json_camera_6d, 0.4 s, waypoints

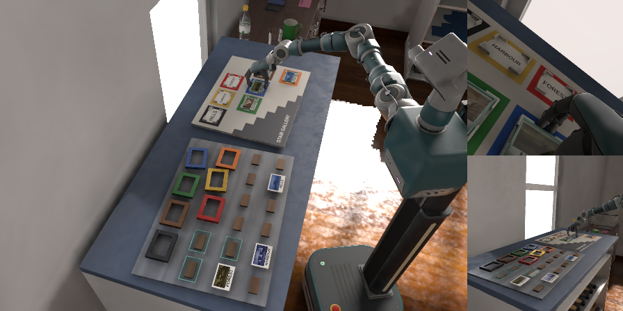R 107 -326 1772, -1 67 74, -94 -26 23, 54, tips 15 8 125, 24 77 126, 6 78 125, -10 43 56, -22 42 51. Base. Camera 1144, 1 -66 -75
{"arm": {"position": [0.107, -0.326, 1.772], "rotation": [-0.348, 0.692, -0.633, -0.938, -0.263, 0.228], "gripper": 0.054, "thumb": [0.015, 0.008, 0.125], "index": [0.024, 0.077, 0.126], "middle": [0.006, 0.078, 0.125], "ring": [-0.010, 0.043, 0.056], "little": [-0.022, 0.042, 0.051]}, "base": [0.000, 0.000, 0.000]}

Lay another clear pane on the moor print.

{"arm": {"position": [0.107, -0.326, 1.772], "rotation": [-0.348, 0.692, -0.633, -0.938, -0.262, 0.229], "gripper": 0.081, "thumb": [0.015, 0.001, 0.125], "index": [0.023, 0.097, 0.124], "middle": [0.006, 0.095, 0.125], "ring": [-0.010, 0.041, 0.064], "little": [-0.021, 0.040, 0.057]}, "base": [0.000, 0.000, 0.000]}
